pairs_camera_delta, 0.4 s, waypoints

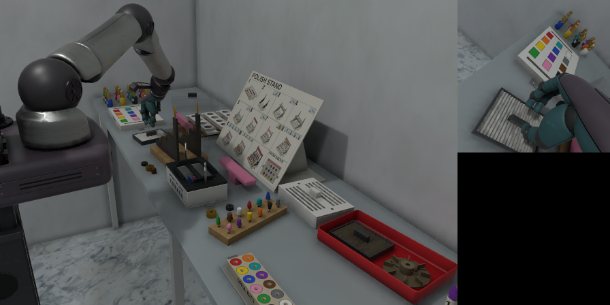R -300 -115 1579, -1 92 40, -56 -34 76, 25, tips 15 27 124, 24 67 125, 6 67 125, -10 40 66, -21 39 60. Base. Camera 599, 1 -92 -40

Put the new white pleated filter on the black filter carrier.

position x=+2 y=+33 z=+12 grip=-1 thumb thumb_x=+0 thumb_y=+1 thumb_z=+0 index index_x=+0 index_y=+0 index_z=+0 middle middle_x=+0 middle_y=+0 middle_z=+0 ring ring_x=+0 ring_y=+0 ring_z=+0 little little_x=+0 little_y=+0 little_z=+0 | base forward=+0 left=+0 turn_left=+0.0
